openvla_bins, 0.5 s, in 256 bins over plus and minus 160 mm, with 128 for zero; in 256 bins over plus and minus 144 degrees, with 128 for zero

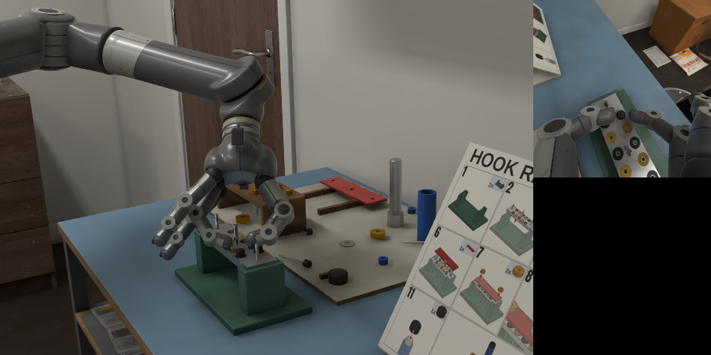R -41 102 1120, 0 91 -42, -100 3 6, 18, tips 0 -22 158, 30 112 166, 0 20 161, -30 113 166. Base. Camera 540, -5 -95 -31

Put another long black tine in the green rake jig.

127 115 124 128 128 128 35 128 128 128 128 132 124 128 128 128 128 132 124 128 128 128
